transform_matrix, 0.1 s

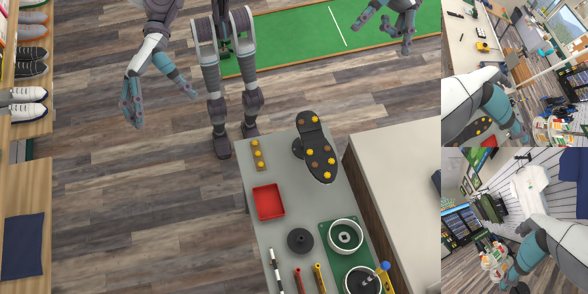R 701 -286 1490, 80 22 -56, 36 -92 17, 119, tips 21 -14 152, 30 130 154, 6 130 155. L 644 268 1463, 70 -60 -40, -45 -79 41, 86, tips 21 14 152, 21 -129 153, 9 -55 93. Base. Camera 1260 -233 2255, -48 5 -88, 25 97 -8
right matrix: 0.474 0.363 0.802 0.701 0.334 -0.917 0.217 -0.286 0.814 0.165 -0.556 1.490; gripper: 0.119; thumb: 0.021 -0.014 0.152; index: 0.030 0.130 0.154; middle: 0.006 0.130 0.155
left matrix: 0.559 -0.451 0.695 0.644 0.107 -0.793 -0.600 0.268 0.822 0.410 -0.395 1.463; gripper: 0.086; thumb: 0.021 0.014 0.152; index: 0.021 -0.129 0.153; middle: 0.009 -0.055 0.093
base: 0.000 0.000 0.000

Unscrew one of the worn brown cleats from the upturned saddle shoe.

right matrix: 0.474 0.363 0.803 0.700 0.335 -0.917 0.217 -0.286 0.815 0.166 -0.556 1.490
left matrix: 0.559 -0.451 0.696 0.644 0.107 -0.793 -0.600 0.269 0.822 0.410 -0.395 1.463; gripper: 0.082; thumb: 0.021 0.013 0.152; index: 0.021 -0.121 0.155
